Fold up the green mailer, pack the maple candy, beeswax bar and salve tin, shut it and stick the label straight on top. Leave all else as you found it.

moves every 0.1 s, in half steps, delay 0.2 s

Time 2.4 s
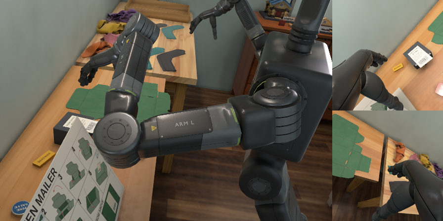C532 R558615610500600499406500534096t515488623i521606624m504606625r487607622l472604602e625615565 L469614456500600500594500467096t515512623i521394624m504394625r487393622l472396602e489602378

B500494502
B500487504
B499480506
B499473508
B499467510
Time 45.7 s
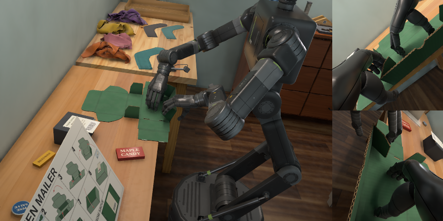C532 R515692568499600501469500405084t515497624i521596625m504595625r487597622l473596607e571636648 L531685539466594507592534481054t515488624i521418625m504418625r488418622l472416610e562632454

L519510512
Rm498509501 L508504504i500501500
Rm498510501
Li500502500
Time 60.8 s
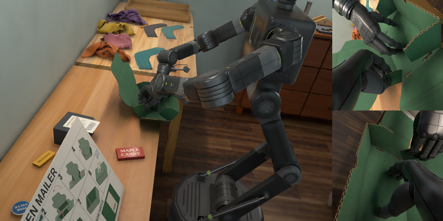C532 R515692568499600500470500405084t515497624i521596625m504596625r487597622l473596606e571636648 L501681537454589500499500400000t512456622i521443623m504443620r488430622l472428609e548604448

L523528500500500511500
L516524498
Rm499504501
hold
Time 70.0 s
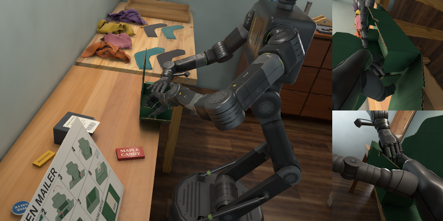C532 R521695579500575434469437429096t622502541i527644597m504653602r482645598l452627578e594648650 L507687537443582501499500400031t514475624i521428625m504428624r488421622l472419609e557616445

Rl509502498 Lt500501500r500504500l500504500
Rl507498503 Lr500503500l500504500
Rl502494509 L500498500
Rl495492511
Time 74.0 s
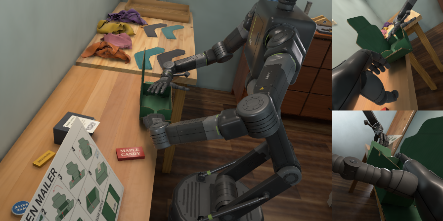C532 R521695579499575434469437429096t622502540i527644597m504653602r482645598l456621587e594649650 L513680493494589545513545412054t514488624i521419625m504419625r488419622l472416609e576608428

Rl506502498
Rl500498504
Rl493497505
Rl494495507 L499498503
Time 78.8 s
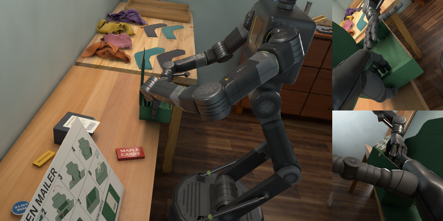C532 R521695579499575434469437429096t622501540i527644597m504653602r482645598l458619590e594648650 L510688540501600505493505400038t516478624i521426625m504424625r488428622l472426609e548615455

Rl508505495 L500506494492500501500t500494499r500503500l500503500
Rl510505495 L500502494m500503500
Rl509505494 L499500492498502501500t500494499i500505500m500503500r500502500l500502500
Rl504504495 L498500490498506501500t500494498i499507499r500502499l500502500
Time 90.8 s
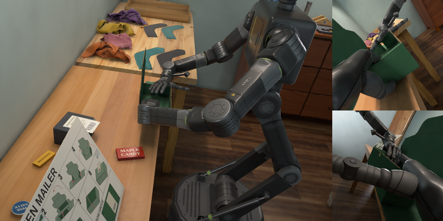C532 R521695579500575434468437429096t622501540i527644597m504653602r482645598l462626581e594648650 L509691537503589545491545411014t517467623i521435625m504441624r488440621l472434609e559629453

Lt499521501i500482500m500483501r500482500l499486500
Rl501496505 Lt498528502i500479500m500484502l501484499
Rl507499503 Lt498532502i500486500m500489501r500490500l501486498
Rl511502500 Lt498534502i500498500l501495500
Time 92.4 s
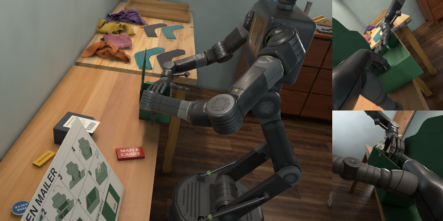C532 R521695579500575434469437429096t622501540i527644597m504653602r482645598l455622585e594648650 L510680534502595532497532405079t514512622i521419626m504419625r487418622l473416609e558619446

Rl511502499 L502470510481490501500
Rl505505495
Rl497504496
Rl492503496
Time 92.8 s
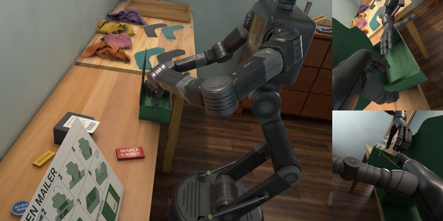C532 R521695580500575434469437429096t622501540i527644597m504653602r482645598l468619590e594648650 L510670537499599510506510401055t515489625i521419626m504419625r487418622l473416609e551605446

Rl492502496
Rl492502496 Lt500501500m500501500r500501500l500499500
R498502501500500506500l492501496 L498514501498514501500t500496500i500505500m500505500r500505500l500505500
R489492504503500520500l493499499 L494538502494540500500t500491500l500510500
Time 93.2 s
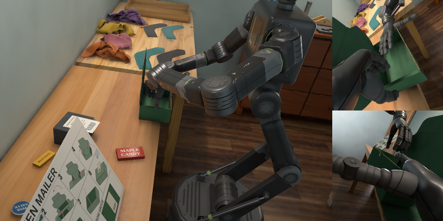C532 R521695579500575434468437429096t622501540i527644597m504653602r482645598l462624585e594648650 L511670537499599510506510401054t515488625i521419626m504419625r487418622l473416609e551605446

R487476505506500528500l497497503 L495540504494542500500i500505500m500505500r500505500
R490458508507500523500l504498504e508486527 L498522505497526499500t500496500i500506500m500505500r500505500l500503500
R508440521514498514500l507500503 Lt500498499i500503499m500502499l500501500
R525426538524498506500 Lt500489498i500507499m500504499
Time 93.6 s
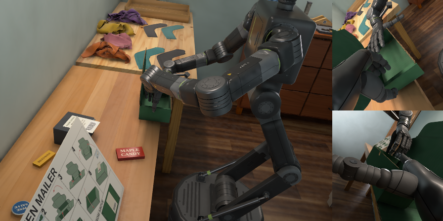C532 R519694580491577436475436427096t622501540i527644597m504653602r482645598l454623582e595648651 L510676537501600507487507401043t515481625i521423626m504424625r488423622l473424610e548609451

R530428553530496500500l504500500 Lt500496499i500502500m500501500
R527444560530496495500l501501499 Lt500492499i500505500m500502500
R517462568530496493500l501501499 Lt500505501i500498501m500500501
R512472577527494492500l501500500 Li500498500
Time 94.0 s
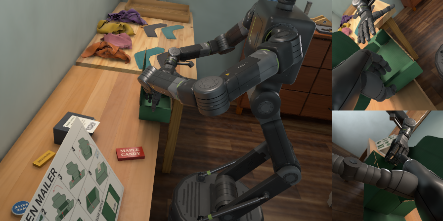C532 R522681587487584448480446418096t622501540i527644597m504653602r482645598l461623585e598639664 L510676537502600507484507402030t515474624i521430625m504428625r488427622l473425610e548610452

R509476586525494493500l500499500
R508482595524496495500l500500499e506446538
R506490574518498497500l499500500
R503496537510500498500
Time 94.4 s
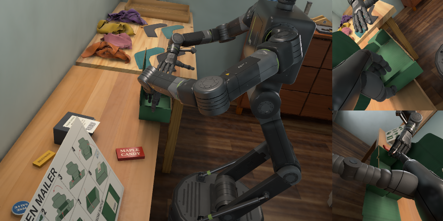C532 R525675603493593465481464409096t622501540i527644597m504653602r482645598l462623585e599628674 L510676537502600507484507402035t515478624i521428625m504428626r488427622l473425610e548610452

R503498507l500500501
hold
R501498497
Rl500501499
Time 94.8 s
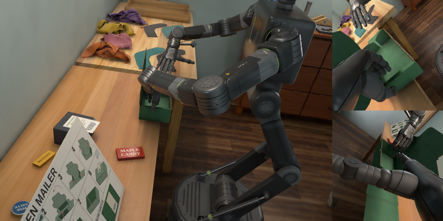C532 R525674613494596473481472406096t622501540i527644597m504653602r482645598l461624585e599622678 L510676537502600507484507402036t515478624i521428625m504428626r488427622l473425610e548610452

hold
R504498499l500501498 L503498497
hold
hold
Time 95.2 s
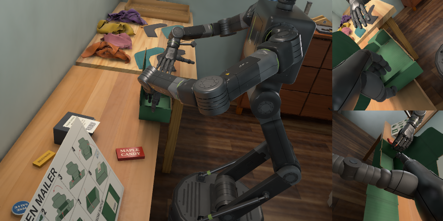C532 R525674613494596473481472406096t622501540i527644597m504653602r482645598l461624584e599622678 L510676537502600507484507402036t515478624i521428625m504428626r488427622l473425610e548610452

R501498497l499503497
hold
Rl499502497 L501498497
Rl501498502 L501504497t500496500i500503500m500504500r500503500l500502500
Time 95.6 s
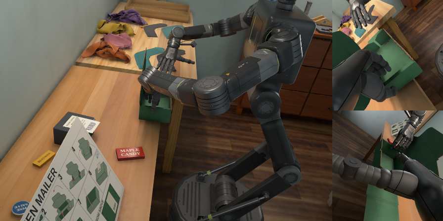C532 R525674613494596473481472406096t622501540i527644597m504653602r482645598l462623585e600622678 L510676537502600507484507402036t515478624i521428625m504428626r488427622l473425610e548610452

Rl501498503 L501526497t500495500i500505500m500506500r500505500l500504500
L502550499t500495500r500505500
L504564499t500495500i500505500m500506500r500505500l500504500e502526516
L502558499t500496500i500505500m500506500r500505500l500505500
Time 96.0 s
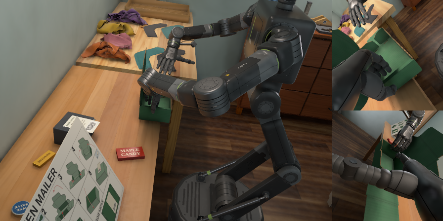C532 R525674613494596473481472406096t622501540i527644597m504653602r482645598l462624584e600622678 L510680537502600507484507402028t515475624i521431625m504432626r488430622l473428610e548611452

L502536499499500503500t500496500i500505500m500506500r500505500
Rl500500499 Lt500496500i500505500m500506500r500505500l500505500
Lt500496500i500505500m500506500r500505500l500505500
Rl500500499 Lt500495500i500505500m500506500r500505500l500506500
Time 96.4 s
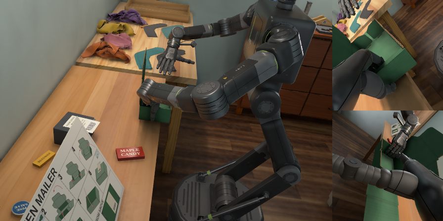C532 R525674613494596473481472406096t622501540i527644597m504653602r482645598l462623585e599622678 L510690537501600507484507402017t515470625i521437625m504439626r488436622l473433610e548615455

Rl500501500 Lt500495500i500505500m500506499r500505500l500506500
Rl500500501 Lt499495500i500505500m500506499r500505500l500506500
Lt500498499i500501499m500502499r500506500l500507500
Rl500499501 Lt501485494i500507497m501504497r500507500l500507500
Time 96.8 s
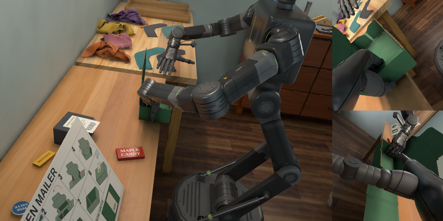C532 R525674613494596473481472406096t622501540i527644597m504653602r482645598l462624584e599622678 L510690537501600507484507402008t516466625i521442626m504445626r488442622l473440610e548615455

Rl500501499 Lt503472488i499513494m501507496
Rl500501499 Lt504466483i499517492m501510495
Rl500500499 Lt503469485i499516493r501506497
Rl499500500 Lt501486495i500508497m500505498r501503499
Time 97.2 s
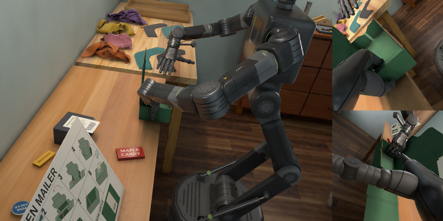C532 R525674613495596473481472406096t622501540i527644597m504653602r482645598l462624584e599622678 L510690537501600506484507402004t516463624i520443625m504445625r487448623l473447610e548615455

Rl500499500 Lt500501500i501500500m500500499r500499500l500499500
Lt500502500i501499500m500499500r500498500l500498500
Lt499502500i500498500m500498500r500497500l500497500
Lt499502500i500498500m500497500r500497500l500496500
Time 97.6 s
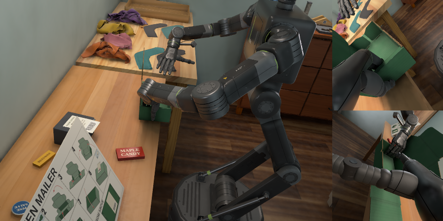C532 R525674613494596473481472406096t622501540i527644597m504653602r482645598l461623585e599622678 L510690537501600507484507402006t516464624i521442625m504445625r487448622l473447610e548615455

Lt499503500i500497500m500496500r500496500l500496500
Lt499510500i500492500m500488500r500489500l500489500
Lt500514500i500487500m500484500r500484500l499484500
Lt500518500i500483500r500482500l498479500
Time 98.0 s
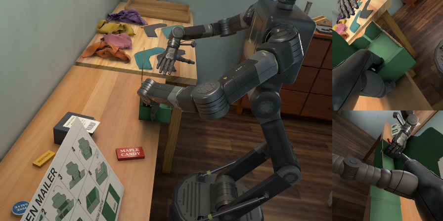C532 R525674613494596473481472406096t622501540i527644597m504653602r482645598l462623584e599622678 L510690537501600507484507402012t516467624i521439625m504441625r487444622l473442610e548615455

Lt500514500i500486500m500485500l500484500
Li500491500r500489499l501489499
Lr500492499l501494499
Lm500498500
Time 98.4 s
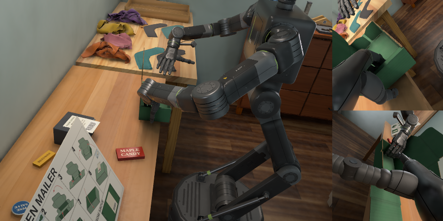C532 R525674613494596473481472406096t622501540i527644597m504653602r482645598l462623584e599622678 L510690537501600507484507402049t515485624i521421625m504423626r487425622l472420610e548615455

hold
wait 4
L502490495500496500500
L500476487500490500500
L501464485500484500500
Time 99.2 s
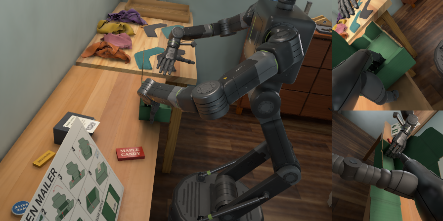C532 R525674613494596473481472406096t622501540i527644597m504653602r482645598l462623584e599622678 L510690537501600507484507402054t515488624i521419625m504418626r487418621l473416609e548615455

L501456487500482500500
L506450493500482500500
L510442498498484501500
L514436503496482500500
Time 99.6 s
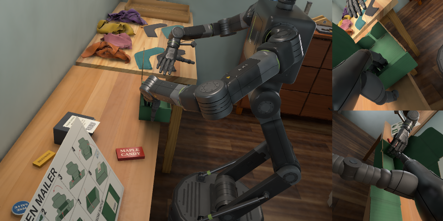C532 R525674613495596473481472406096t622501540i527644597m504653602r482645598l462623584e599622678 L510684534501600506493506400054t515488624i521419625m504418626r487418621l473416609e550612450

L517430506496482500500e497450480
L513444506496486500500e497462486
L510470503e498480494
L504492500
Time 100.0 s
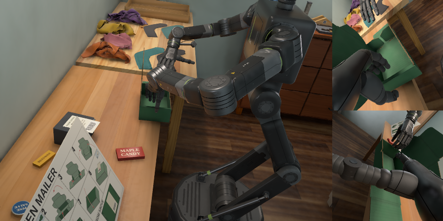C532 R525674613495596473481472406096t622501540i527644597m504653602r482645598l462623584e599622678 L512672535500600504506504400054t515488624i521419625m504418626r487418621l473416609e551604446

R502498499
hold
L502500506500494500500
L504500528496474500500
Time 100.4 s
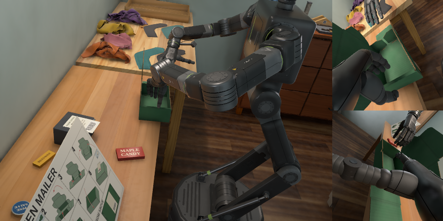C532 R525674613494596473481472406096t622501540i527644597m504653602r482645598l462623584e600622678 L513668535500600503508503400054t515488624i521419625m504418626r487418621l473416609e550601445

L505500554491456499500e478514532
L506502566491448499500e476530543
L505508564493448498500
L503520554497458499500
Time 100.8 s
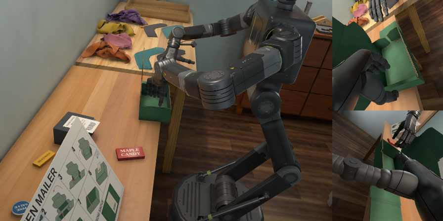C532 R526674613494596473481472406096t622501540i527644597m504653602r482645598l462623584e600622678 L513668540500600500524500403054t515488624i521419625m504418626r487418621l473416609e548602448

L504538545500468500500
L504558528500480500500
L507574519500488500500
L505578507500494500500
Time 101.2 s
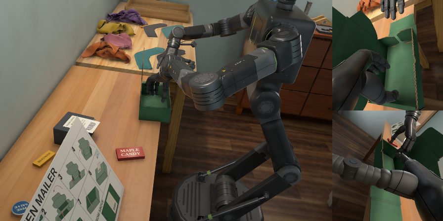C532 R526674613494596473481472406096t622501540i527644597m504653602r482645598l462623584e600622678 L514673552502600497551496414054t515488624i521419625m504418626r487418621l473416609e545610457

L503568501
L501554497
L502540499
L502524499
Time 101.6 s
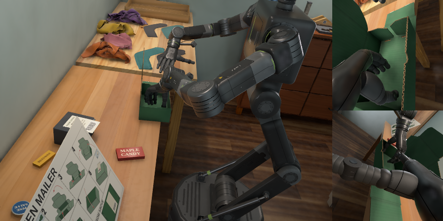C532 R526674613494596473481472406096t622501540i527644597m504653602r482645598l462623584e600622678 L514688554503600497556496417054t515488624i521419625m504418626r487418621l473416609e546619462

L502518495
Li500497501
Lm500497501
Li501496501m500496501
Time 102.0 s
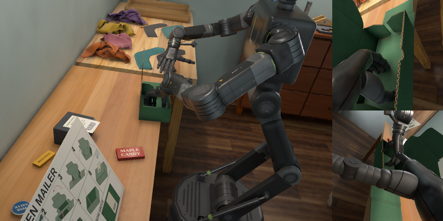C532 R526674613494596473481472406096t622501540i527644597m504653602r482645598l462623584e600622678 L514691555501600499556498417052t515488624i521421625m504421625r487418621l473416609e547622463

Rt497498514i499494507m500491509r502492508l502498504 Li501495501
Rt496506522i498496505m499488511r503489511l504498504 Lm500495501
Rt494511523i497496505m499488511r503488511l505498504 L504516494i500494501
Rt492515522i497488510m499487510r502487510l502494506 Li500493501m500495501
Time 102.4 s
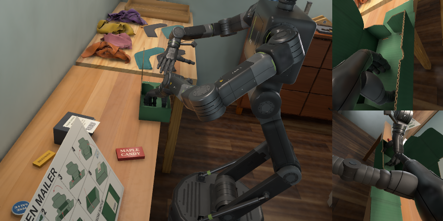C532 R526674613494596473481472406096t620501547i526641600m504649607r483641602l463623586e600622678 L514691555501600499556499417052t515488624i521421625m504420625r487418621l473416609e548622462

Rt489513520i499488510m499486509r500487509l500491509
Rt487510519i499488510m499486509r500486508l499490509
Rt487507516i500487508m500485508r500486507l501490508 Li501492500
Rt489503512i499487507m500485506r501486506l502490507
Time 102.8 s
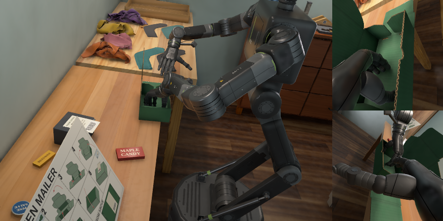C532 R526674613494596473481472406096t610516575i524629611m503632620r485625615l465615594e600622678 L514691555501600499556499417053t515488624i521421625m504418625r487418621l473416609e548622462

Rt491500510i499486507m500485506r501485505l503490507
Rt493498508i499486506m500484505r501485504l503489506 Li501492500
Rt494498507i499486505m500484504r501486503l503489505 Li500491500
Rt494498506i499486504m501487502r501488502l502494503
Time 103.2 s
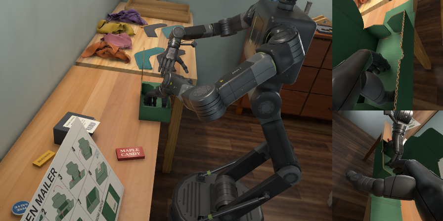C532 R526674613494596473481472406079t596520591i523614620m503614628r486606622l468603603e600622678 L514691555501600499556499417054t515488624i521420625m504418625r487418621l473416609e548622462

Rt495498505i499485503m501491501r501491501 Li500491501m500498502
Rt496499503i499485502m500494499r500494500
Rt497499502i499485501m500495499r500496499l500501500
Rt498499502i500489500m500495499r500496499 Li501491500
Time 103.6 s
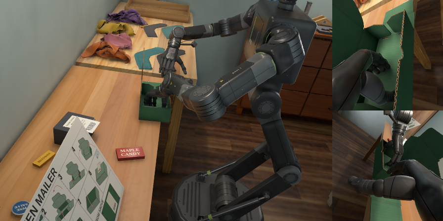C532 R526674613494596473481472406065t589517599i521595625m504598631r487592625l470593607e600622678 L514691555501600499556499417054t515488624i521420625m504418625r487418621l473416609e548622462

R494500502t498499502m500495499r500496499l500499501
Rt498500502m500495499r500496499l501498501
Rt497500501m500495498r500496498l501498501 Li500494500
Rt486494509m500496498r500496498l501499500
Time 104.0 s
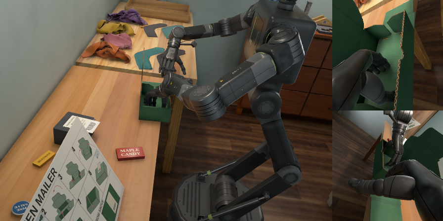C532 R526674613494596473481472406056t587516602i521582625m504591630r487587624l469593608e599622678 L514691555500600499556499417056t515488624i522416625m504419625r487418621l473416609e548622462

Rt482495511m500496498l501499500 Li500496500
Rt478494513m500497497l502497501 Li500497500
R489502523504490499500t454494515m500495498l502493501
R477504553506478498500t446498511 Li499498500
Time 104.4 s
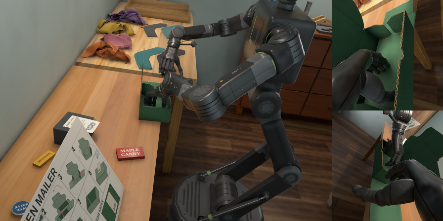C532 R525674613494596473481472406057t572512611i521582625m504585627r487582621l471591608e599623678 L514691555500600499556499417056t515488624i522415625m504419625r487418621l473416609e548622462

R478520568497468499500 Li499499500
R491540561478460499500t479503501 Li499500500
R500558545463466499500i500499500
R500564528456478497500t499506500i500496500m500498500 Li499500500
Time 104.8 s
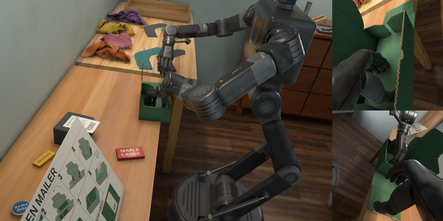C532 R523677623499596472497472404058t518509624i521582625m504581625r487582621l473584609e594623675 L514691555500600499556499417055t515488624i521416625m504419625r487418621l473416609e548622462

R499562513458492496500t500501500i500499500m501500500 Li499501500
R496554501463500497500t500502500i500501500m500501500 Lm500495501
R497546493470506499500i500502500m500501500 Li499502501m500495502
R501538474482508498500t499494501
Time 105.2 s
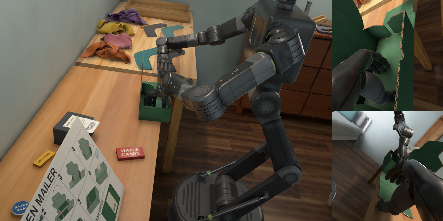C532 R523688628505583445508445417051t515515624i521580625m504580625r487582621l473584609e584632664 L514691555500600499556499417055t515488624i521416625m504420625r487418621l473416609e548622462

R504530458492510496500t498486502 Lm501495502
R502522448499510498500t497478503 Li500503500
R501516446501508497500t496475503 Lm501494501
R500500449504506499500t495473502e533510513 Li501502499
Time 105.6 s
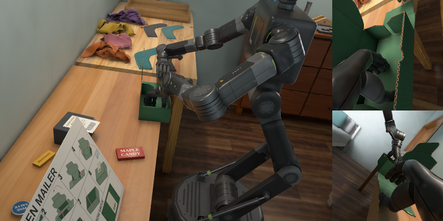C532 R522690625502577436503436423039t518528622i521581625m504581625r487582621l473584609e580635657 L514691555500600499556499417054t515488624i520418626m504419626r487418621l473416609e548622462

R501482457504502499500t494474502e529498521
R502466465t493477501 Li502498500e494498507
R501456474497500499500t493485499
R499446481t494495499
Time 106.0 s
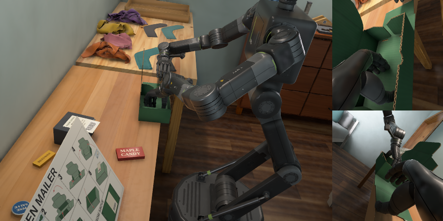C532 R522686619500579439501439421061t518506625i521581625m504581625r487582621l473584609e587635663 L514691555500600499556499417053t515488624i520421625m504419625r487418621l473416609e548622462

R500442483t501511500 Li501498501
R501444478t503515501 Lm499494502
R500446472t504514501 Li501497501
R501448468t502507500 Lm498494502
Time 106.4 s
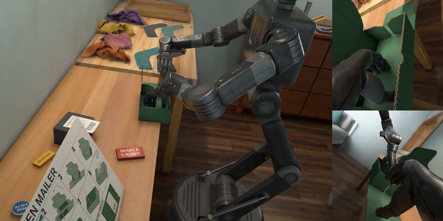C532 R522676615501579439500439421065t512502624i521581625m504581625r487582621l473584609e590633666 L514691555500600499556499417053t515488624i521420625m505419625r487418621l473416609e547621462

R501452463
R500458460 Li502496500
R500462455e498490505
R499466451
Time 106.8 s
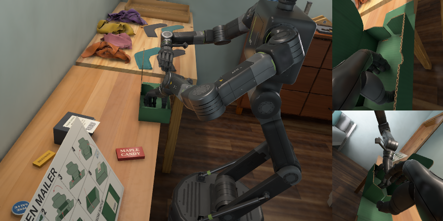C532 R522667609501579438500438421055t515512624i521581625m504581625r487582621l473584609e592632669 L514691555500600499556499417053t515488624i520420625m504419625r487418621l473416609e547621462

R500470449 Li501496501
R501476446
R501480446
R501484444
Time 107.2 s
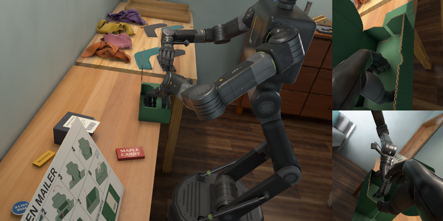C532 R523660598501579438500438421054t515512624i521581625m504581625r487582621l473584609e591630669 L514691555500600499556499417054t515488624i522419625m504419625r487418621l473416609e547621462

R500490449 Li500497500
R499494468
R499500498
R498508539
